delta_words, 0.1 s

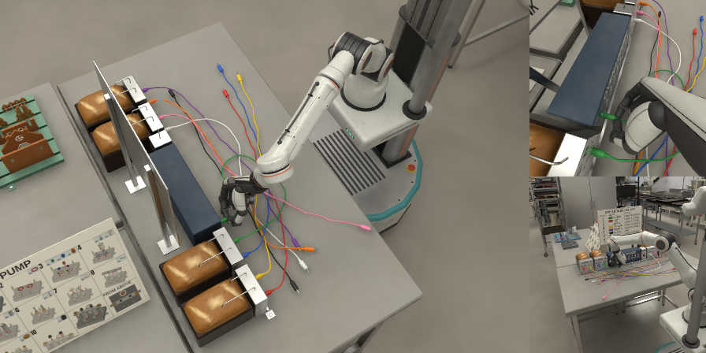R -51 1540 746, -21 81 -54, -42 43 80, 0, tips 24 54 155, 27 76 156, 9 64 89, -14 61 79, -31 59 72. Base. Camera 1583, 3 86 51, 100 -4 0

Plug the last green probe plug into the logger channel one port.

R up 1 tipaway 0 open 1t502509495i501493495m500499504r500499502l501498502
